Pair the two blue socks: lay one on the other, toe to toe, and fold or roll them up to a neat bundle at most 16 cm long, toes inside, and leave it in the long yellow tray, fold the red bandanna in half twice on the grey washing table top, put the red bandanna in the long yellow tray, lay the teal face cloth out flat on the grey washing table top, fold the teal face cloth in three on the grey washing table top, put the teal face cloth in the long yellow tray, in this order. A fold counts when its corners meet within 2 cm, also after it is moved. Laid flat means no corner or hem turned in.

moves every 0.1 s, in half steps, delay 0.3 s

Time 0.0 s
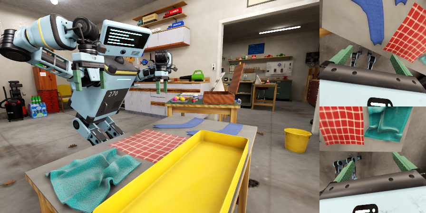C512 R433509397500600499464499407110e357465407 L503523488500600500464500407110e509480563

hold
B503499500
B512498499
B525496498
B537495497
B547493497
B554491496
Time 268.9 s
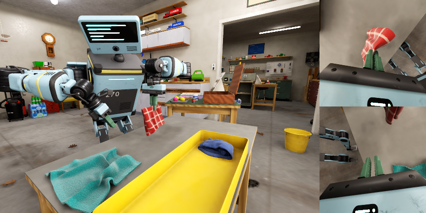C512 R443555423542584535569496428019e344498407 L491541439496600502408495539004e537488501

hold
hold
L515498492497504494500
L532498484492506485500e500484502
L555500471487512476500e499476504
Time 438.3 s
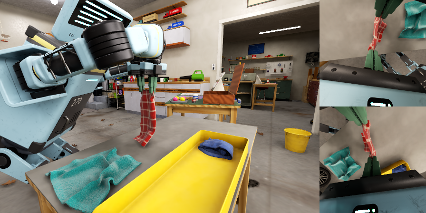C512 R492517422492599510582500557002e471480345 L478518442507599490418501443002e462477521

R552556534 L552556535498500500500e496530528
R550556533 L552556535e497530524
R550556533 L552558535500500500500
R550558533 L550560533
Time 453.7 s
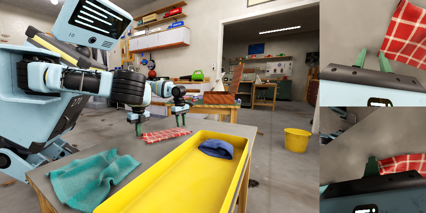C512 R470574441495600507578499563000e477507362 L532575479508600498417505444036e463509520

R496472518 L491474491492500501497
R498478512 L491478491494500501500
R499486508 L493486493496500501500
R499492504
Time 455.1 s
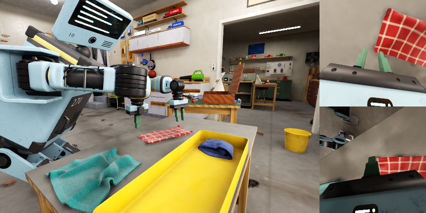C512 R468565447495600507578499563000e478503367 L530566477508599490418501443033e462506526

B512514505
hold
hold
hold
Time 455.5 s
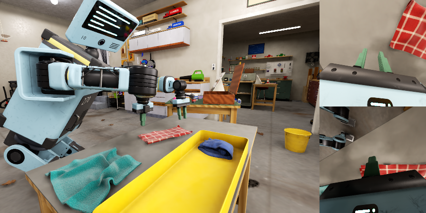C512 R474566459495600507576500565000e486503378 L535567491508599490419500442033e466506537

hold
hold
hold
hold
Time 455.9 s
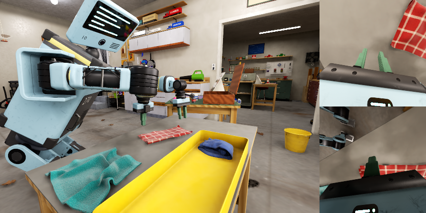C512 R474565459495600507576499565000e487503379 L535567491508599490419501441033e467506538

R509498491500502500510 L497498495500502500500
R523494483500504500509 L493498491500504500504
R539490469502506500500 L486496484500506500500
R552488459502508502507 L481496479500510500504
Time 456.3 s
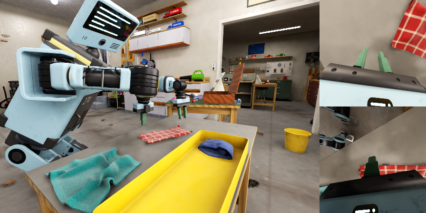C512 R475565459495600507576499565000e487503379 L535567491508599490419501442033e467506538

R563486454502510502500 L479494475500510502500
R571488457502510500512 L482496473500510502500
R578492464502510500500 L484498473
R584496473500508502505e497492490 L487500476500504502500
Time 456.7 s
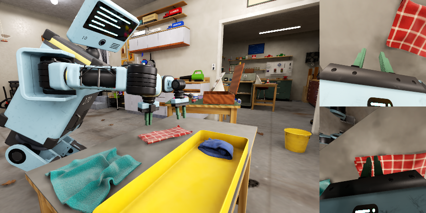C512 R484563452494600508579500561015e486502372 L532566487507599490416501446039e467506539

R590498480500506500500e501494504 L489502476
R591500482500506500505e503496508 L491502477498500502500
R591502482502506500500 L491502477498500502500
R591500484502506500504 L491502477497500504500
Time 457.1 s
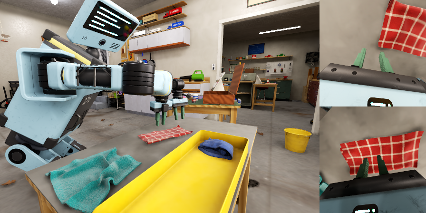C512 R502561445494599509583500555026e484501366 L529565481505599489413499450039e467506537

R584502492500506500500 L493502477
R577506501500504500503 L494504483
R562510517498502502500 L497504490
R550512533 L499506492500500502500
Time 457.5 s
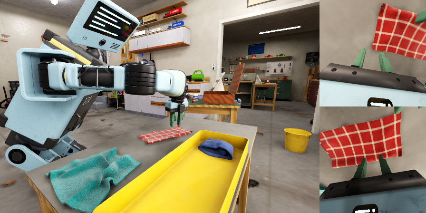C512 R522561441494599511586500552034e485501369 L527566476504599488413497450039e468507535

R541514542498500502500 L501506494
R535516541498500502500
R526512532498500502500 L502502500
R517506521498500500503 L502502500
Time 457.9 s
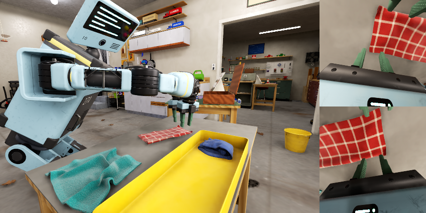C512 R534564446492599510586502551037e487503382 L527567474503599488414496450039e468508533

R509502509 L500502498
R504502503500500500500
hold
R500500502
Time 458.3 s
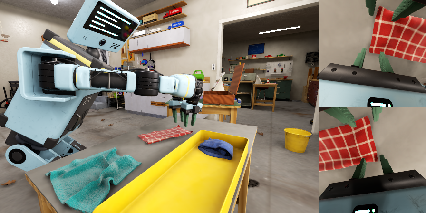C512 R539566452490599508586504551040e487505396 L527567474503599488414496450039e468508532

hold
hold
R500516500500500500496 L502516500
R500532502e497510508 L502532502
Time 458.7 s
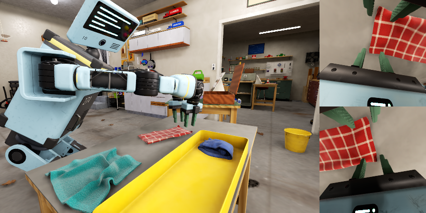C512 R539566452490599508586505551040e487505397 L527567473503599488414496450039e468508532

R499536504 L502536500
R502528502 L502528500
R500522500 L500522500
R500514502 L500512500
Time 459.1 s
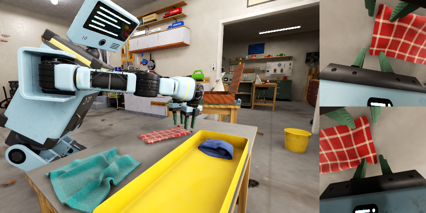C512 R539570452490599508586505551036e486506398 L527572474503599488414496450039e468510531

L500506500
R500502500 L500502500
hold
hold
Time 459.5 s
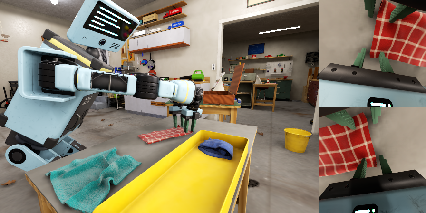C512 R539575453490599508586505551036e486508400 L527576474503599488414496450039e468512530

R500502500 L500502500
R500504500 L500504500
R500506500 L500506500
R500506500 L500506498
R500508500 L500508498
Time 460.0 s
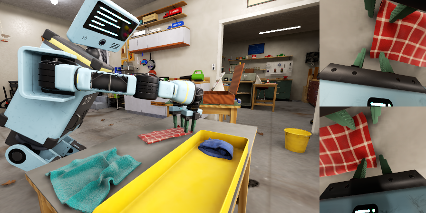C512 R539575453490599508586505551036e486509400 L527576474503599488414496450039e468513530

hold
R498508500500500500493 L498508498498500502492
R496508499
R494506497500500502487 L495506495500502502487
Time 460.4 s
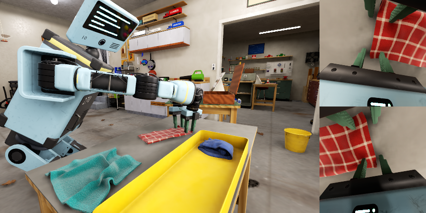C512 R539575453490599508586504551036e486509400 L527576474503599488414497450039e468513530

R490506497 L491506495
R491506495500500502490 L491506495500500500490
R493506495 L490506497500500500490
R493508495500500500495 L492508497500500500495
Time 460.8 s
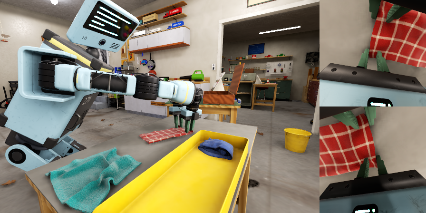C512 R539575453491599508586504551022e486509399 L527576473502599488413496450023e468513530

R493508495 L493508495
R493506495500500502495 L492508497500500502495
R491508495500500502495 L490508497
R493508495500500500495 L490508497
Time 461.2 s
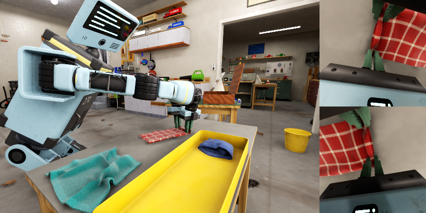C512 R537575452491599508586504551010e486509396 L525576472503599488413496450007e468513531

R495506495500500500495 L492508497500500500500
hold
R498508498
hold
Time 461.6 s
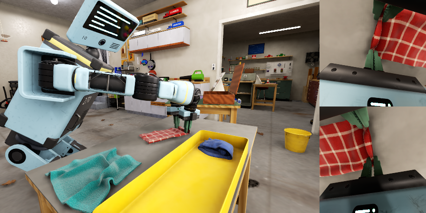C512 R536575451491599508586504551008e486509394 L524576471503599487413496450002e467513531

hold
R498500498 L496500499
R497492495 L494492499502498500500
R495476495502500500500 L494476497
R491460493502500498500 L491460495502498498500
R482448487503500494500 L481450489503498494500
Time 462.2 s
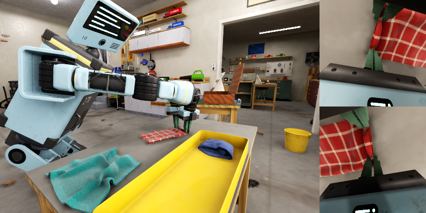C512 R535575451490599508586504551008e486509393 L523576471503599487413496450002e467513532

R474444484505500493500 L474444484505498493500
R467446479507500491500 L467446479505500493500
R461448474507500491500e490470424 L459448474507500491500
R454456469505502491500 L454456471508500489500e504466501
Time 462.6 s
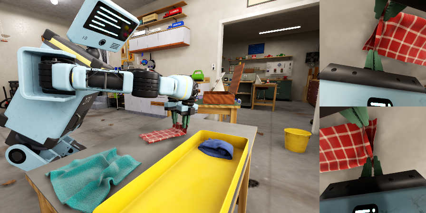C512 R532566449494599510586501551008e487505386 L520567469506599489414500449002e468510534

R448462468506502489500 L450462469508500487500
R446472466508500489500 L446472466508498489500
R446480466508500489500 L444480464508498489500
R446490466508500489500 L446490464508500489500
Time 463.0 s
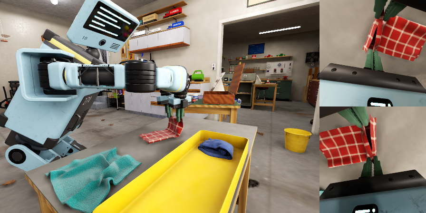C512 R524555443502599515586491550008e485499370 L511556463514599495415509449002e468503535

R446498466508500489500 L448500468508500489500
R450508469507500491500 L452508471506500489500
R455514474505500491500e470504451 L456512472506500489500
R463516477505500491500e473502460 L461518474505498491500
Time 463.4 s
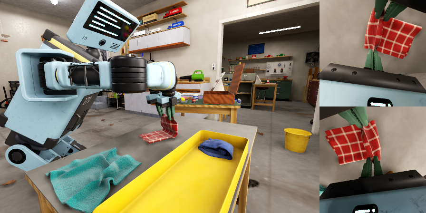C512 R512551435511597521585480549008e480498354 L500552456523597500416520449002e469500531

R469516479505502491500 L469518479505498491500
R476516485505502495500 L478516485505500493500
R485510492503500496500 L487510492
R493506495 L492506497
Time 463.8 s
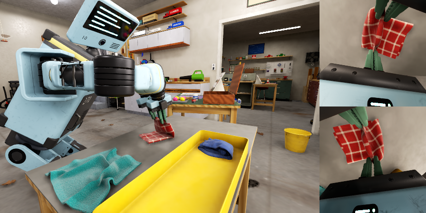C512 R503554429518595525584471547008e473499342 L490555450531595505419529449002e470500525

L496502499500500500500
hold
hold
R507496505 L508496503
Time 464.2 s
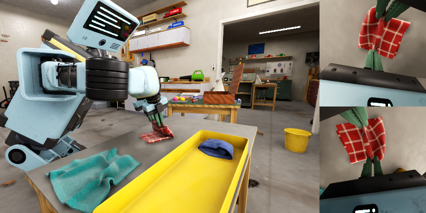C512 R500556428521594527583468546008e470501338 L488557448533594506419532450002e471501521

R515492510497500504500 L515492508497500504500e499492510
R526486516495500507500 L526486518495500507500e498488528
R537484521495498509500 L537482523495500509500
R544486528492498511500 L544484528492502511500
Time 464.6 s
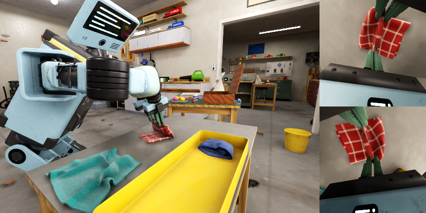C512 R501555428520594526583469546008e470500339 L488557448533594506419531450002e471501521

R550486531492500511500 L550488531492502513500
R554496536492500511500 L554496534492500513500
R556504536492500511500 L554504534492500511500
R554512534492500511500e528498571 L554512534492500511500
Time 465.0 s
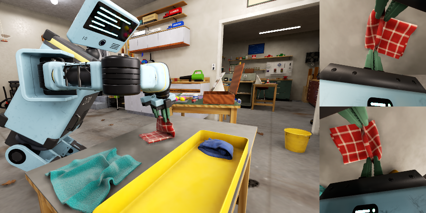C512 R509552433513597522585478548008e476499347 L497553454525597501417522449002e470499528

R552520532494500511500e525500570 L552518534494502511500
R548526529495498509500 L548524529494502511500
R543532526495498509500 L543530526495500509500
R537532523495500507500 L537534525495500509500
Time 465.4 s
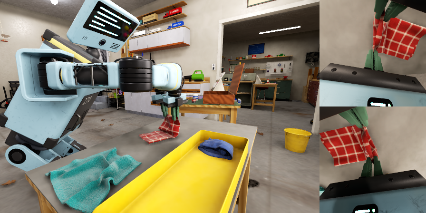C512 R521553441504599516586489549008e483498362 L508555462516599496415512448002e469501534

R533534521495500507500 L533536521495500507500
R528536518495500507500 L528536518495500507500
R524536515495500505500 L524534515495500505500
R521534511497500504500 L519534511497500504500
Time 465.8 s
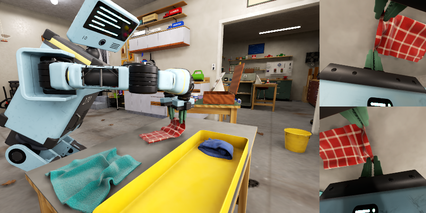C512 R529560447496599512586497550008e486501376 L517561467508599492414503449002e468505534

R515532508498500502500 L515532508497500504500
R511526508498500502500 L511528506
R507522505 L507522505e501504496
R506516503 L505514505500500500500
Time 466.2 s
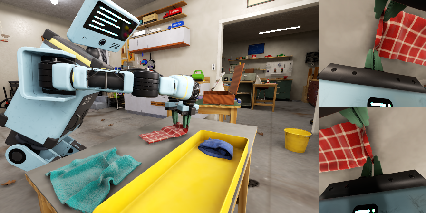C512 R534568450491599509586503551008e487505388 L522569470504599489414498449002e468510533

R504508503 L504508503
R502504502
R500502500
hold
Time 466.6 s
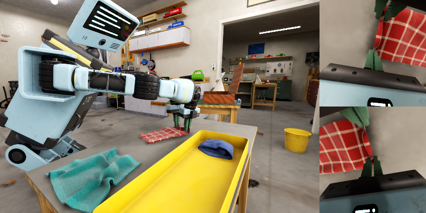C512 R536572451490599508586504551008e487508392 L524573472503599488414497449002e468512532

hold
R500496500 L498496500
R498492500 L496490499
R496484499 L494482499
R494478499 L492476497500500502500
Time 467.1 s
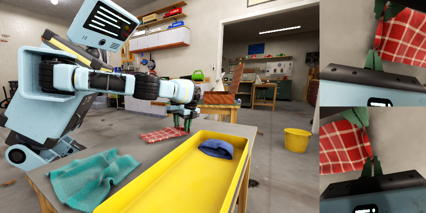C512 R536573451490599508586504551008e487508393 L524574471503599488414497449002e468512532

R494474499 L492474497
R494476499 L490472497
R492478499e502482488 L490474499
R492480499 L492476499
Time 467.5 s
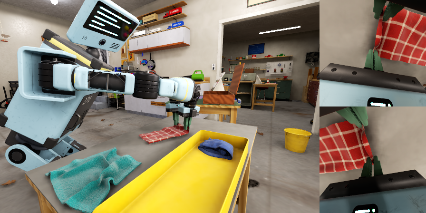C512 R535570451491599508586504551008e487507391 L523570471503599488414496449002e468510533

R496484499 L494480497
R498490500 L496488497
L498496500
R500498500 L500498500
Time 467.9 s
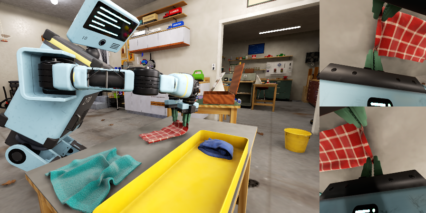C512 R534565451491599509586504551008e487503389 L521565471503599488414496449002e468508534

L500498500
hold
hold
R500506500 L502506500
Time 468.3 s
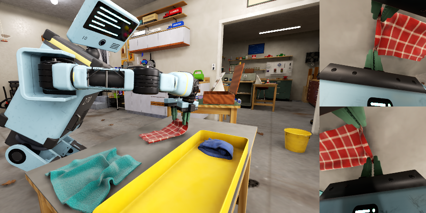C512 R533563450490599508586504551008e487503389 L520563470503599488414496449002e468507534

R502514500 L502512500
R504524501 L502520500
R502532498 L504526499
R499534496 L501526496
R495532491 L495522493
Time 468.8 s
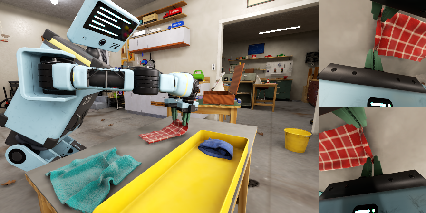C512 R533564450490599509586504551008e487503389 L520564470502599488414496449002e468508534

R488524488 L489518490
R482518485 L486514486e500500498
R480510483 L482506483
R478506481 L480502483
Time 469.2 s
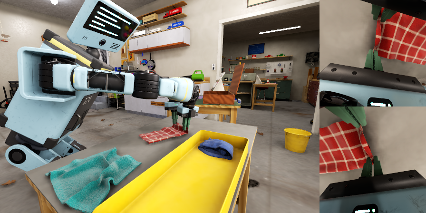C512 R533571450490599508586504551008e487507389 L520569470503599488414496449002e468511533

R478504481 L480502485
R478504481 L482502485
R480502483e498494473 L482500483
R484500486 L484500484
